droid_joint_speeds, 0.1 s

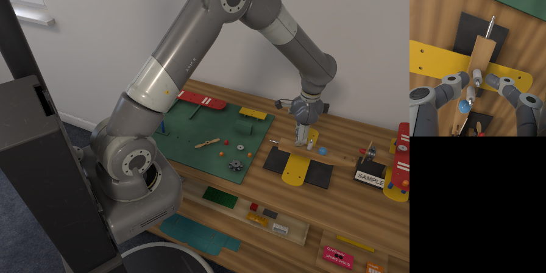R joints -5 39 -13 96 2 51 -75, 651 -31 912, 5 5 -100, 70 71 7, 24, tips 0 -25 176, 30 119 162, 0 22 178, -30 124 157. Torso joints 773. Base. Camera -50 -518 1636, 40 63 -67, 84 -55 -2

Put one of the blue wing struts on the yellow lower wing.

[-0.18, -0.25, 0.03, 0.31, -0.05, -0.10, 0.10, 0.84, 0.000, 0.000, 0.000, 0.000, 0.000, 0.000, 0.000, 0.000, 0.000, 0.000, 0.000, 0.000, 0.000, 0.000, 0.000, 0.00]
